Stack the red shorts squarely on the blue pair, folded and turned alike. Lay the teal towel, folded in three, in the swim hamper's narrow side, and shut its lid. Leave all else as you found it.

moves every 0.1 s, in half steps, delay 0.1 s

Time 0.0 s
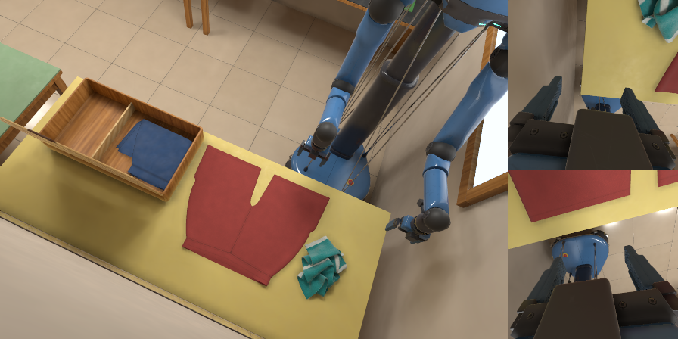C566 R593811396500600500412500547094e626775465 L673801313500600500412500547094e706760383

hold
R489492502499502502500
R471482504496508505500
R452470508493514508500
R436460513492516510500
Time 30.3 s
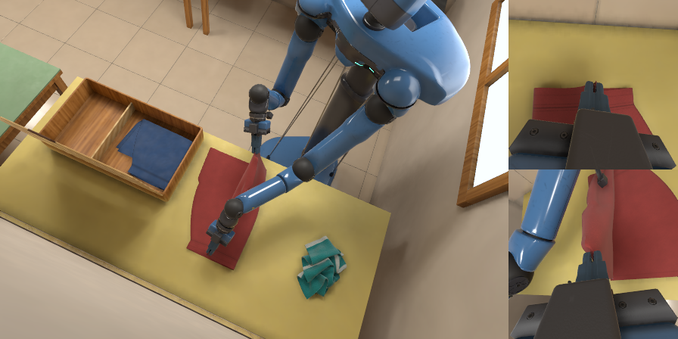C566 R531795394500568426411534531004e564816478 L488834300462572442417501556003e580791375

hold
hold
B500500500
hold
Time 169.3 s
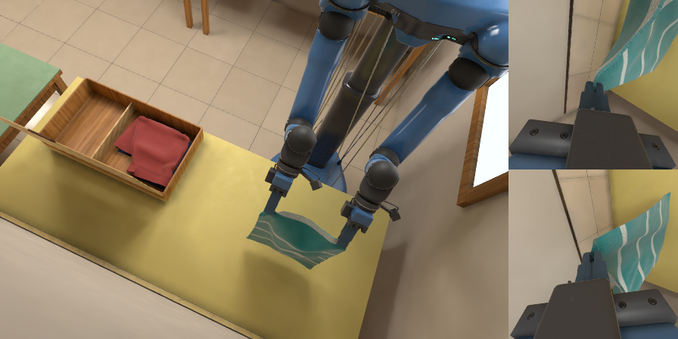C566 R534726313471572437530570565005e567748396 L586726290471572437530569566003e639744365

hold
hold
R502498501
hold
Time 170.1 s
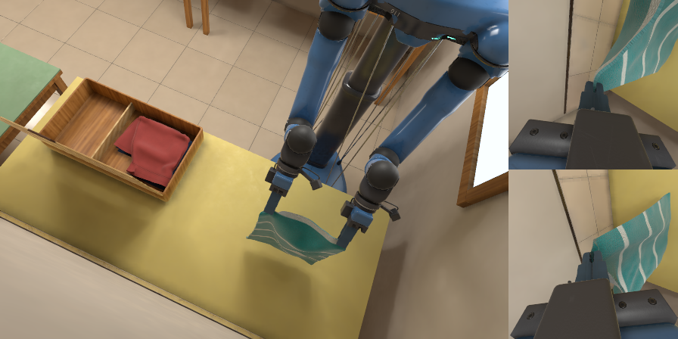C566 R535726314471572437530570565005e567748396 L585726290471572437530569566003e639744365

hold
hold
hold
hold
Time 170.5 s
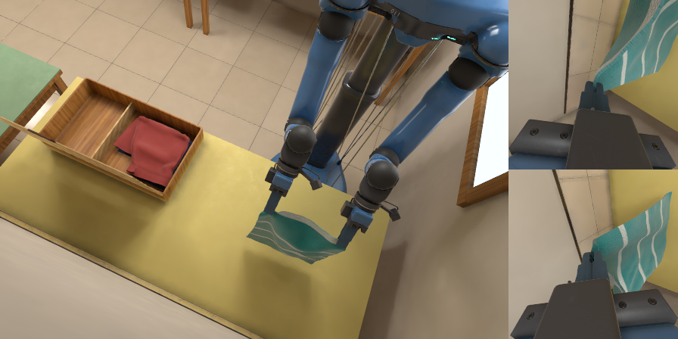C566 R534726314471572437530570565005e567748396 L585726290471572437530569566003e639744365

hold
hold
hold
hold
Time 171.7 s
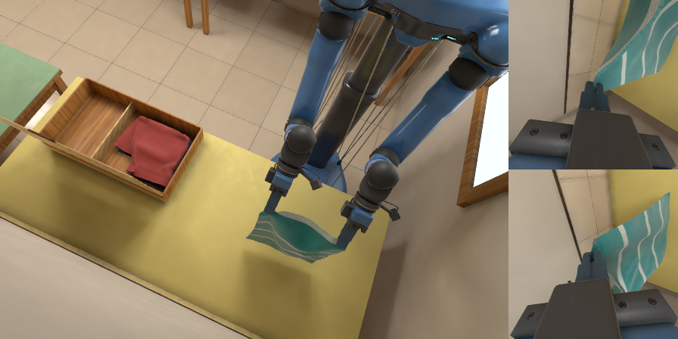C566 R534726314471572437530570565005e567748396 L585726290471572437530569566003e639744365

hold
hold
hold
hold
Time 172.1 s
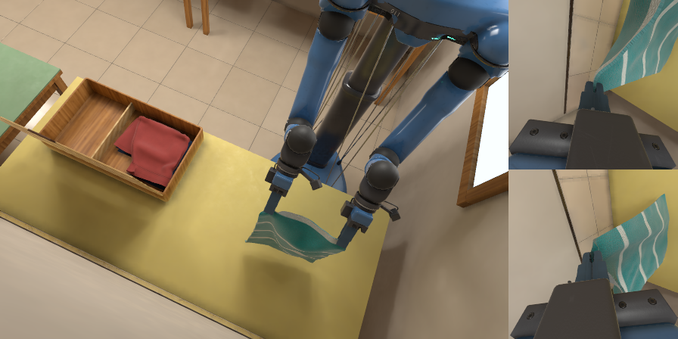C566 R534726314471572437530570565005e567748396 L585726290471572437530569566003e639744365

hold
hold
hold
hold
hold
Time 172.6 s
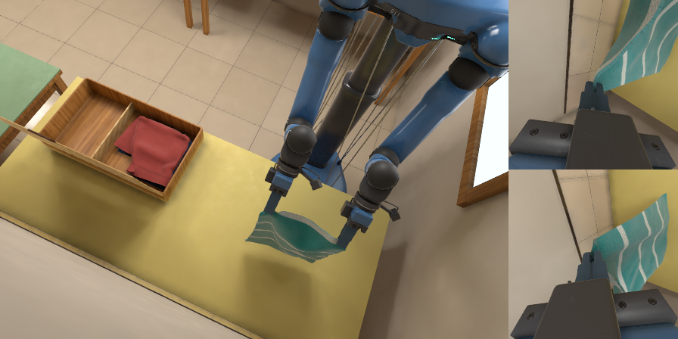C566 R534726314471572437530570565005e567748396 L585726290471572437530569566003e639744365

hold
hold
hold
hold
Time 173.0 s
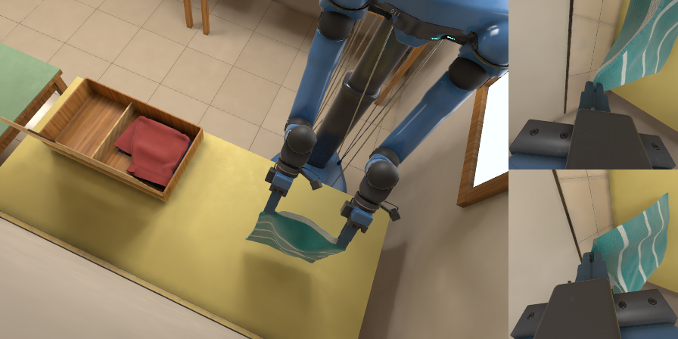C566 R534726314471572437530570565005e567748396 L585726290471572437530569566003e639744365

hold
hold
hold
hold
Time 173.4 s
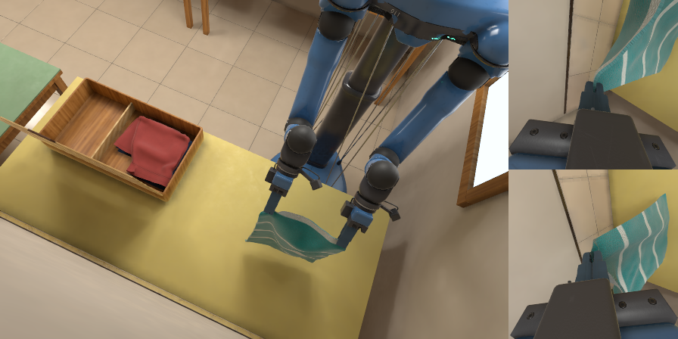C566 R534726314471572437530570565005e567748396 L585726290471572437530569566003e639744365

R500502500 L502502501
R500514500e500514500 L502514501e502516501
R499530502e500532500 L500530500e500532500
R499540502e500542500 L500540500e500542500
R500538500e501540498 L500538500e498540499
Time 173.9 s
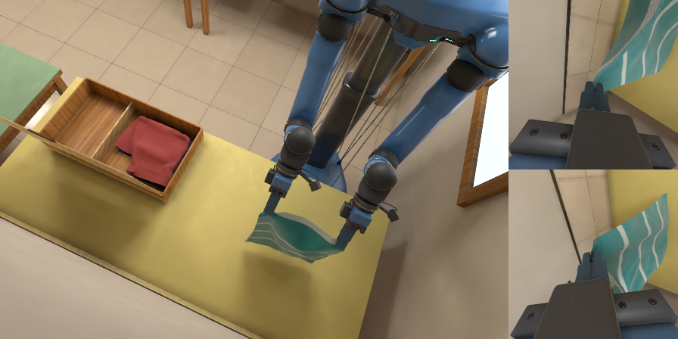C566 R534730314471572437530570565005e567752396 L586730290471572437530569566003e639748365

R500528500e501530498 L500528500e498530499
hold
hold
hold
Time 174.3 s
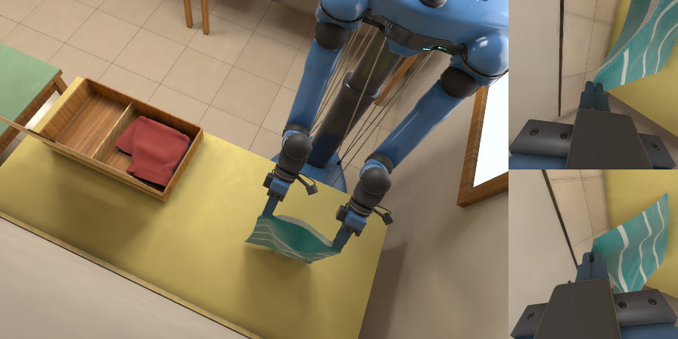C566 R534736313471572437530570565005e566758396 L585736290471572437530569566003e639754365

hold
hold
hold
hold
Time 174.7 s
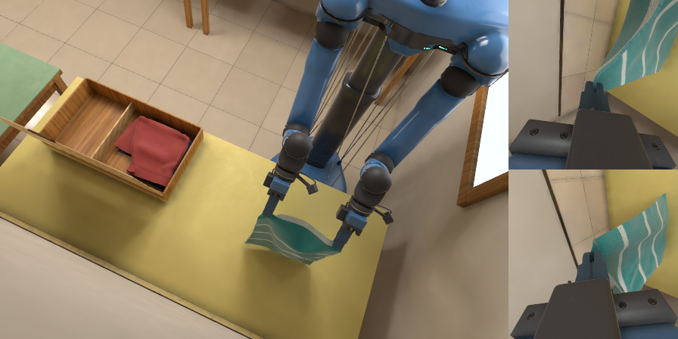C566 R534736314471572437530570565005e567758396 L586736290471572437530569566003e639754365

hold
R499500497 L501500498
R486500484502500501500 L501500479
R474502471 L500502458501502498500
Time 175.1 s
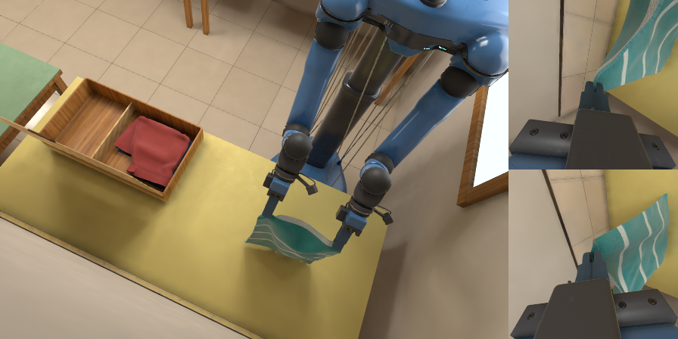C566 R534736313471572437530570565005e566758396 L586736290471572437530569566003e639754365

R471508468504498499500 L502506454503502497500
R476516478505498498500 L504514465505500498500
R495528507 L511526498
R512538536 L518536532
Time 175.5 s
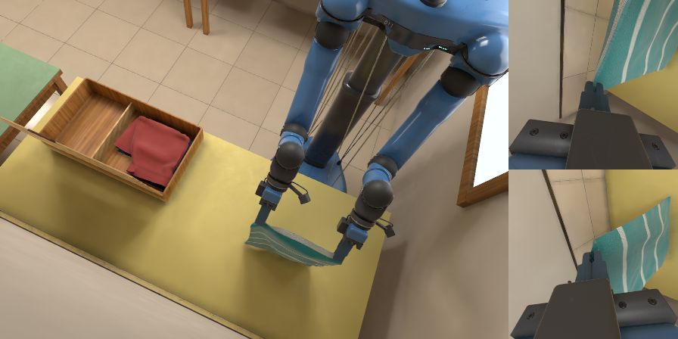C566 R528738307472574439531567567005e563754393 L586738281472574439531567567003e640750360

R520538550502500501500 L520538550
R522538551 L522538551501500498500
R522540546 L522540544
R519542541503500499500 L519542541503500499500
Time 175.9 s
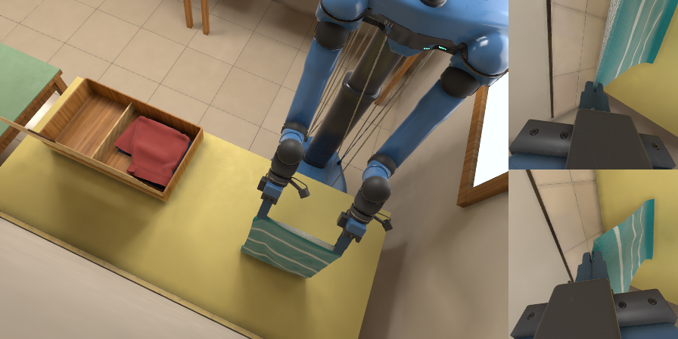C566 R532747316472575439531567568005e567763402 L590747290472574439531567567003e644759367

R518544538504500499500 L517544540504500499500
R517544540504498499500 L519544541503500497500
R518542543 L520542544503500497500
R520538545503500499500 L520540544
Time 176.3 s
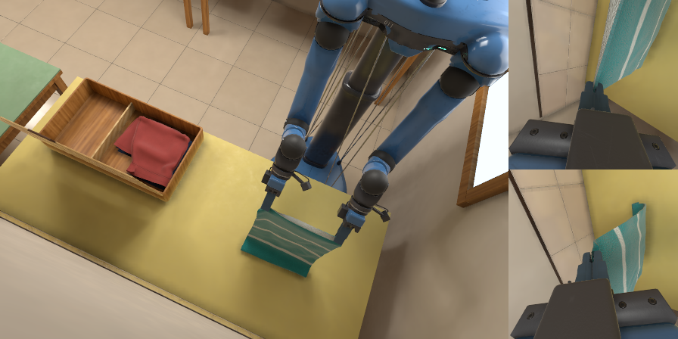C566 R536757325473576441531565569005e571771412 L594757299473576441532565569003e650767376

R520538545505500498500 L520540544503500499500
R520540544 L520540544503500499500
R518542543503500499500 L518542543503500497500
R517544542503500499500 L519542541503500497500
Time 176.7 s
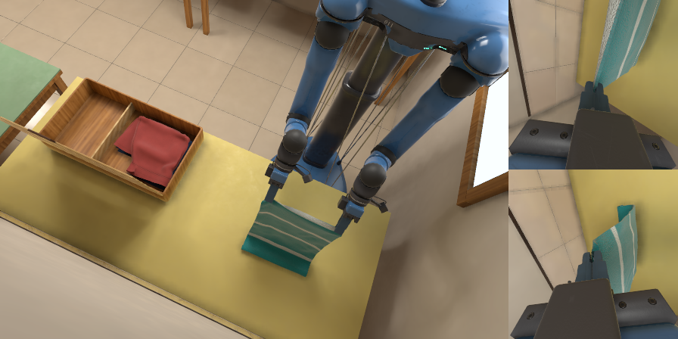C566 R541766335474577442532563571005e575777423 L599766308473577442532564570003e657774384

R517544542504500499500 L519542541504500499500
R518542543504500499500 L518542543504500499500
R518542543504500499500 L520544544503500497500
R518542543505500498500 L521542542503500497500
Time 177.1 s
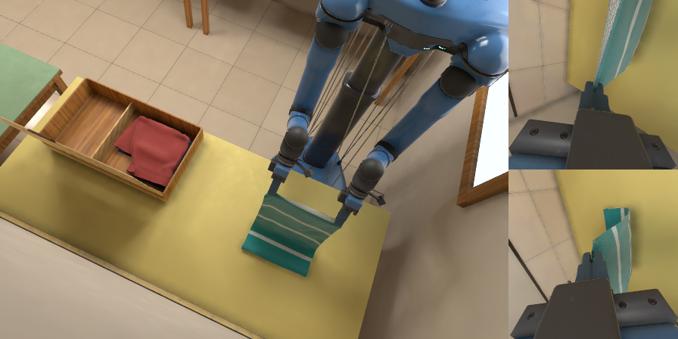C566 R545776345474579444532561572005e580781435 L603775318474579444533561572003e664779393

R518542543 L519542541
R519542541503500499500 L519544541505500498500
R519542541504500499500 L519544541
R517542542505500498500 L519542541503500497500
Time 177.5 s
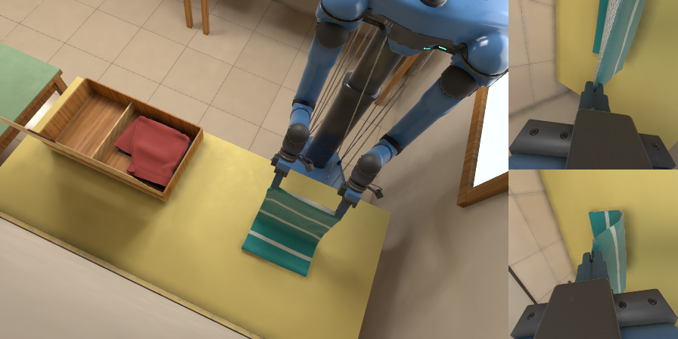C566 R549785354475581446533559573005e584783448 L608785327475581446534559573003e672782402

R517544542 L519544541503500497500
R518544543504500499500 L519544541504500499500
R518544543504500499500 L519544541504500499500
R517542540505500498500 L519544541505500498500
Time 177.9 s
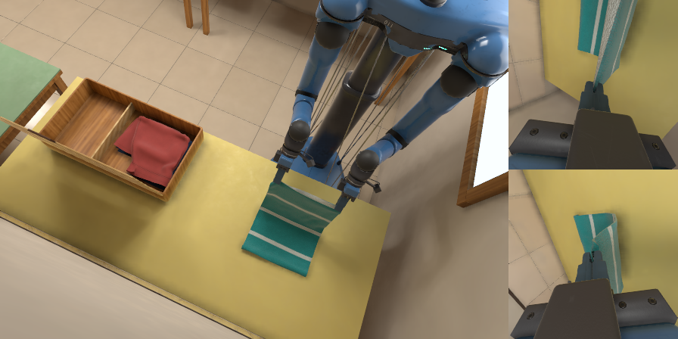C566 R554795363476582449534557575005e588783461 L612795336476582448534557575003e682784410

R517544540505500498500 L519544541505500498500
R517544542505500498500 L519544541505500498500
R517544542505500498500 L519544541505500498500
R517542540505500498500 L517542540505500498500
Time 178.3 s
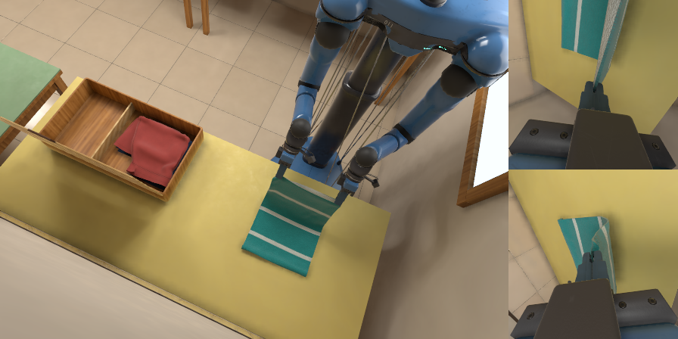C566 R558805372478584451535554577005e592782473 L616805345478584451535554577003e691783417

R514534531504500499500 L514534531505500498500
R510524520504500499500 L510524520
R504512512 L505512510503500499500
hold
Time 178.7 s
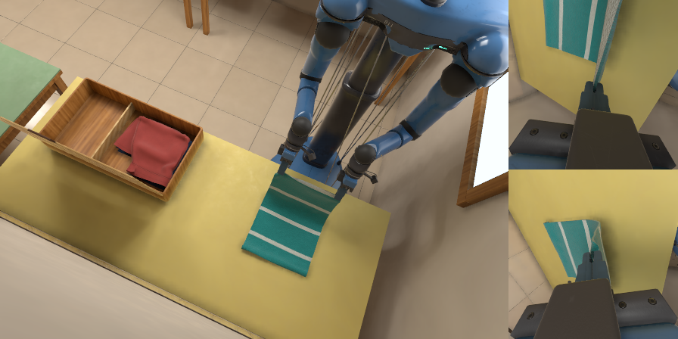C566 R561813379479586454535551579005e593780482 L619813352479586453536551578003e697783421

hold
hold
L502500501
R500500500
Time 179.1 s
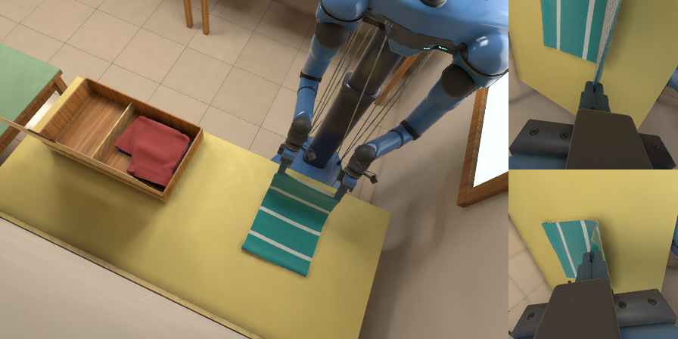C566 R561813380479586454535550579005e594780482 L619813353479586454536551578003e697783421

hold
hold
R503500510503500499500 L505500508503500499500
R508500520 L510500520503500497500
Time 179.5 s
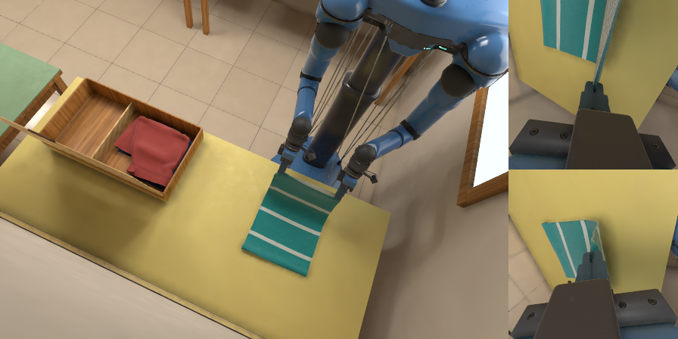C566 R561813380479586454535550579005e594780482 L620813353479586454536550579003e697783421

R512498530505500498500 L512500530503500497500
R516498538507500498500 L517498536505500498500
R518500543507500498500 L520498539508500496500
R517500540508500496500 L517500540508500496500
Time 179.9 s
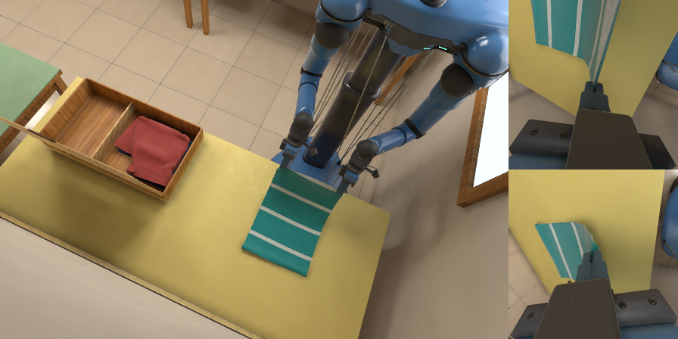C566 R564813387480588458536547581005e594778487 L623813360481588457537547580003e701782422

R515500540508500496500 L518502538508500496500
R516500538505500498500 L517500536
R512500530505500498500 L514500531505500498500
R510500520 L510500520505500498500
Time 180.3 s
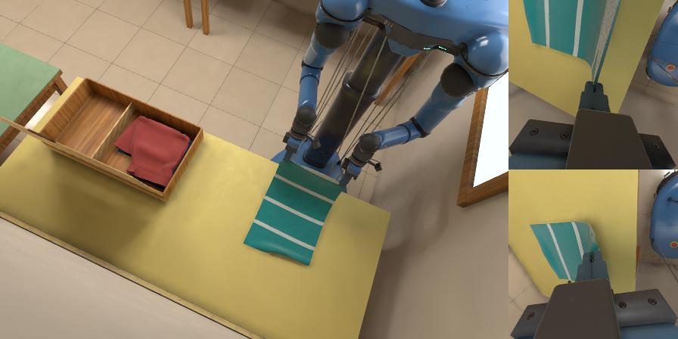C566 R568813395482591461537542583005e595775494 L627813368482590461538543582003e707781423

R505500510 L505500510
hold
R498500499
hold
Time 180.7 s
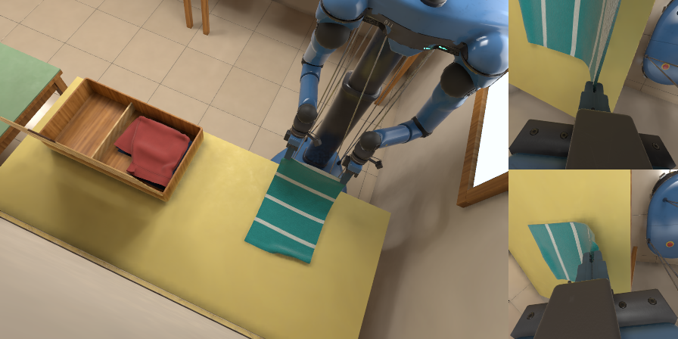C566 R569813397483591462537541583005e595774496 L628813370483591463538541583003e708780424

hold
hold
hold
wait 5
R493490485 L495490485498500499500
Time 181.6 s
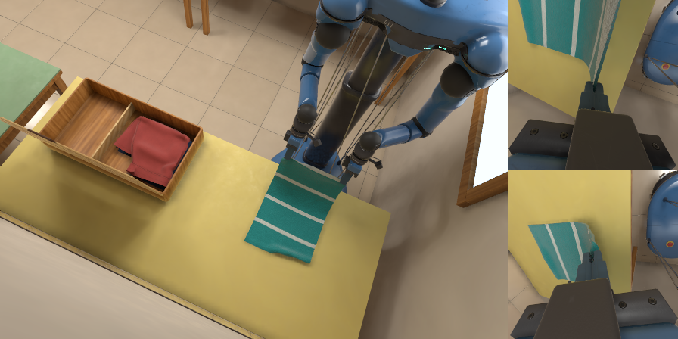C566 R569813397483591462537541583005e595774496 L627813370483591463538541583003e708780424

R486480469497500501500 L486480467496500501500
R478472454495500502500 L479472452495500502500
R474464442494500504500 L474464442492500504500
R471460439494500504500 L472460437492500504500
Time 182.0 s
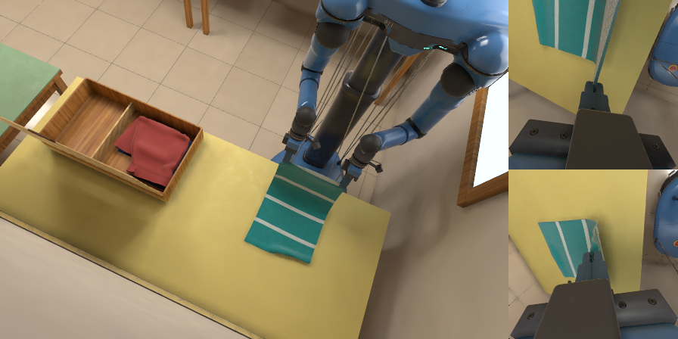C566 R565808389482590459537544582005e595777489 L624808362481590460538544581003e703782422

R471458439492500504500 L473458439493500502500
R472458441492500504500 L474456442493500502500
R474456442492500504500 L474456442490500503500
R476456442492500504500 L474456442490498503500
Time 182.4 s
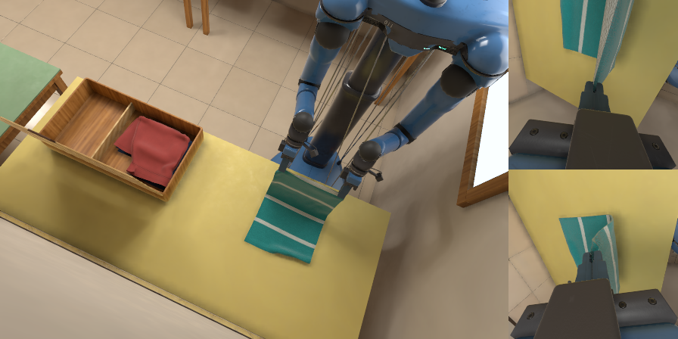C566 R559799376479587455535550579005e592782474 L617799349479587455537550579003e690784417

R476456442492500504500 L474454442492498504500
R474454444492500504500 L476454442492500504500
R474452444492500504500 L476454444492500504500
R476452444 L475452446495500502500
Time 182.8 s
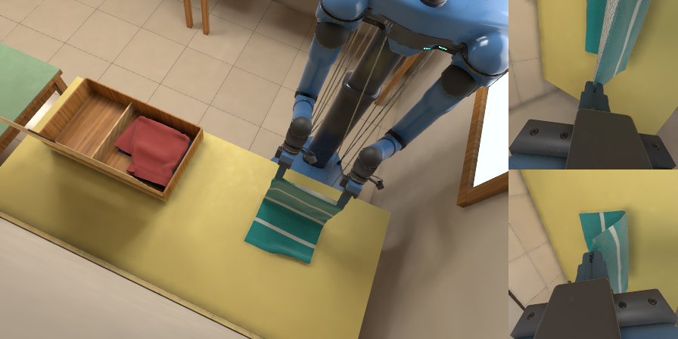C566 R553789363477584450534555576005e587784458 L612789336477584450535555576003e679783408

R477450447495502502500 L477450447495500502500
R477450447495500502500 L477450447495500502500
R477450447495500502500 L476448449495500502500
R476448449495500502500 L477448447495500502500
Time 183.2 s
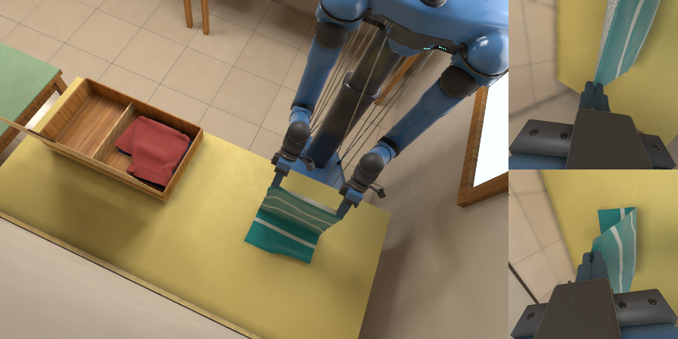C566 R548778351476582447533558574005e582782441 L606778324476581447534558574003e668781398

R478446449495500502500 L479448448495500502500
R478446449495500502500 L478446449495500502500
R476448449495500502500 L478446449495500502500
R476448449495500502500 L476446449495500502500
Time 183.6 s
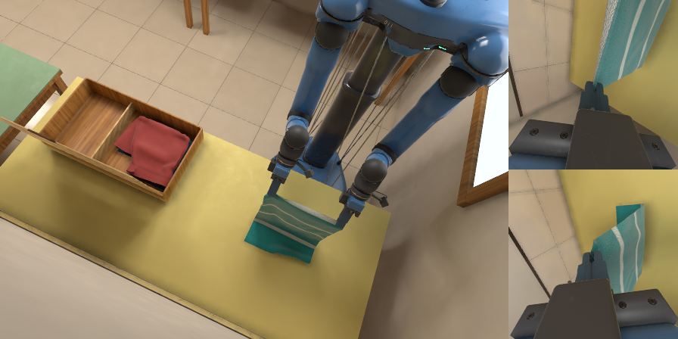C566 R542766339475579445533561573005e576778426 L601766312474579445533561572003e658775387

R478446449495500502500 L476446449495500502500
R478444449495500502500 L478446449496500501500
R478442449 L479444452496500501500
R480440450497500501500 L479440452
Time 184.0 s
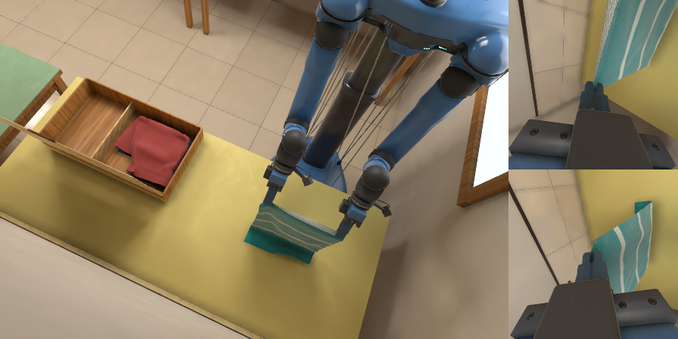C566 R537754327474578443532563571005e571771412 L595754301474578443533563570003e650767376

R479440452497500503500 L479440452497500501500
R479442452495500502500 L477442451497500503500
R478446449 L478446449
R477454447497500501500 L479454448497500501500
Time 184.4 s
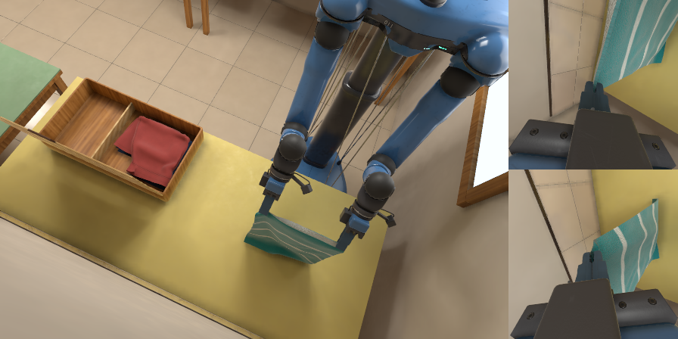C566 R532742316473576441531564570005e566760399 L590742289473576442532564569003e643757366

R476462444497500501500 L476462444496500501500
R472472441 L472472441
R473480439497500501500 L472480441
R478488449 L477486451
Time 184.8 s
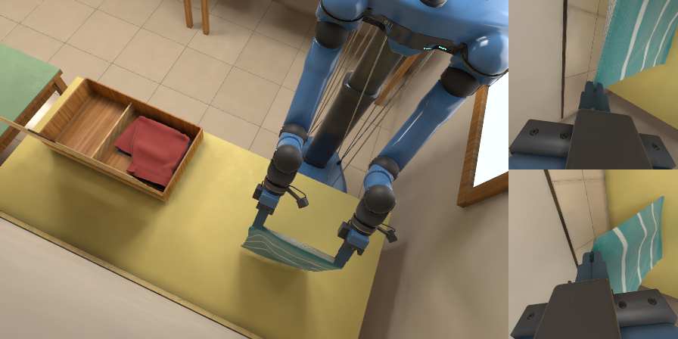C566 R526734303473576441531565569005e562749389 L584734276473576441532565569003e638746357

R484492467 L485492465
R493496485 L493496483
hold
hold
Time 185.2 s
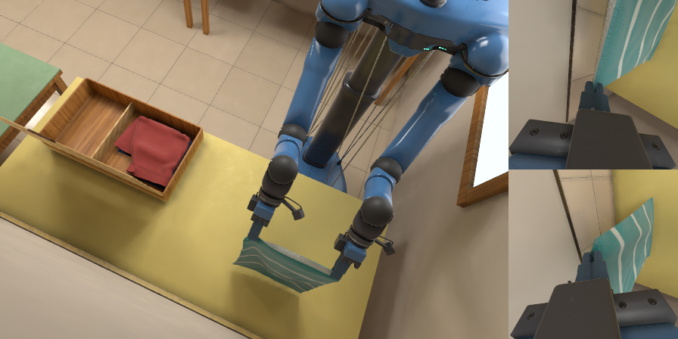C566 R523733296473576441531565569005e560744385 L581733270473576440532565568003e636739353

hold
hold
hold
R498500499
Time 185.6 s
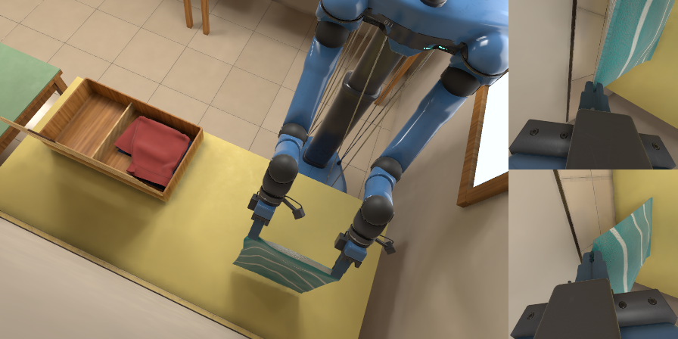C566 R523733297473576440531565569005e560744386 L581733270473575440532566568003e636739353

hold
R500498500
hold
hold
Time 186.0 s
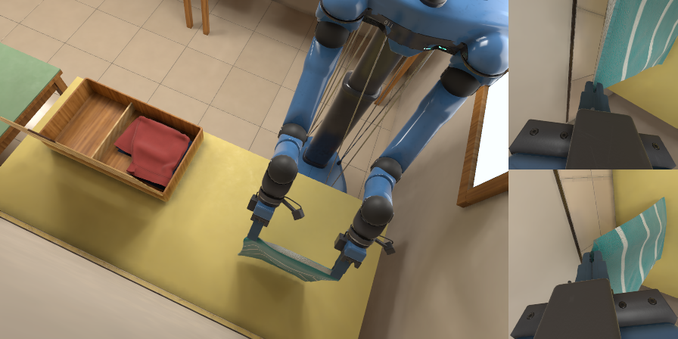C566 R523733296473576441531565569005e560744385 L581733270473575440532566568003e636739353

L500498500
hold
hold
hold
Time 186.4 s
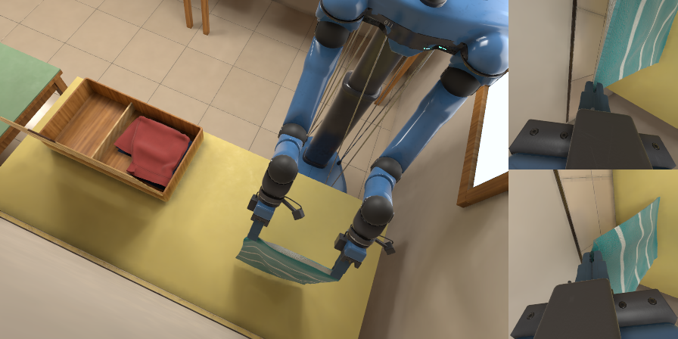C566 R523733296473576441531565569005e560744385 L581733270473575440532566568003e636739353

hold
hold
hold
hold
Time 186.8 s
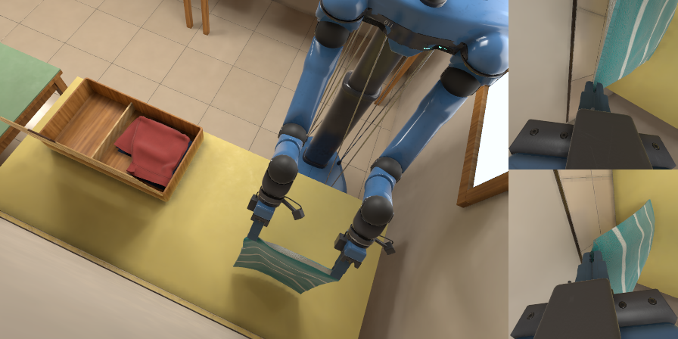C566 R523733296473576441531565569005e560744385 L581733270473575440532566568003e636739353

hold
hold
hold
hold
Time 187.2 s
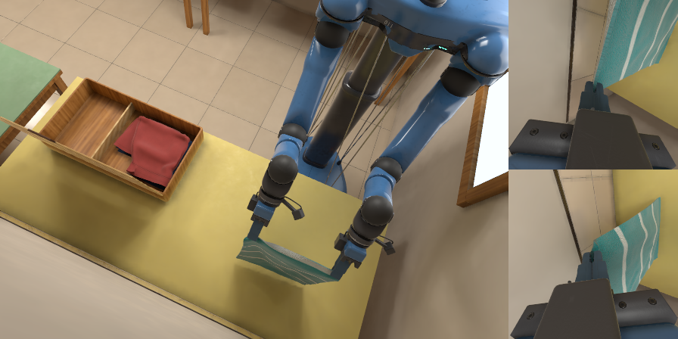C566 R523733296473576441531565569005e560744385 L581733270473575440532566568003e636739353

hold
hold
hold
hold
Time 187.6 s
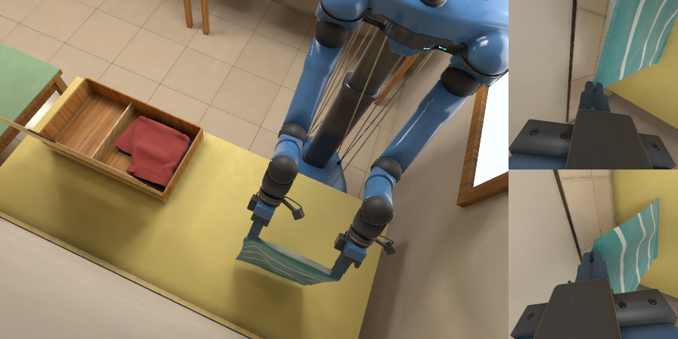C566 R523733296473576441531565569005e560744385 L581733270473575440532566568003e636739353

hold
hold
hold
hold
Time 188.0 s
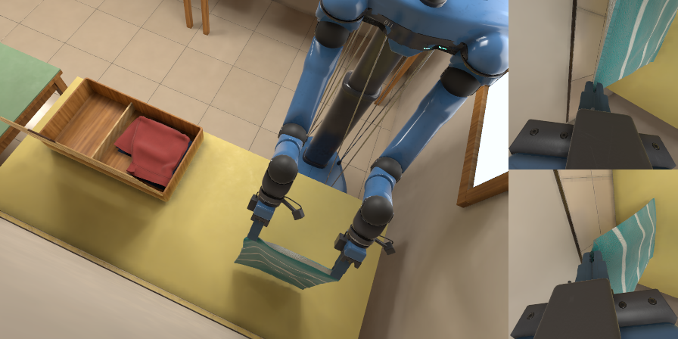C566 R523733296473576441531565569005e560744385 L581733270473575440532566568003e636739353

hold
hold
hold
hold
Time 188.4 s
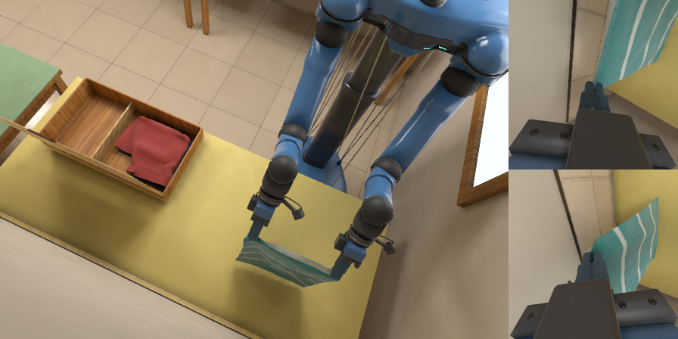C566 R523733296473576441531565569005e560744385 L581733270473575440532566568003e636739353

hold
hold
hold
hold
